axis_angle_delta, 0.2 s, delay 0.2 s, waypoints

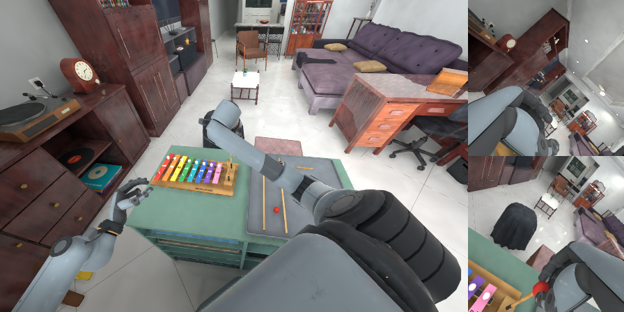R 574 -310 232, -1 0 -100, 71 -70 -1, 14, tips 16 31 123, 25 62 125, 6 60 124, -14 43 57. L 547 61 206, 17 -99 0, -98 -17 -8, 26, tips 17 -26 124, 25 -68 124, 6 -68 125, -13 -40 66. Base. Head -32 46. Camera 119 -43 681, 59 -37 -72, -53 -85 0

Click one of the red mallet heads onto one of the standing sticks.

right position: 0.1 -0.3 -0.8; gripper: 0.1; thumb: 0.4 2.6 -1.0; index: -0.1 -1.7 -0.6; middle: 0.0 -1.1 -0.5; ring: 0.0 -0.1 0.0
left position: 0.0 0.0 -0.1; rotation: 0.04 0.02 -1.00 0.5; gripper: 2.6; thumb: 0.0 0.0 0.0; index: 0.0 0.0 0.0; middle: 0.0 0.0 0.0; ring: 0.0 0.0 0.0
base: 0.0 0.0 0.0
head: 0.1 0.0
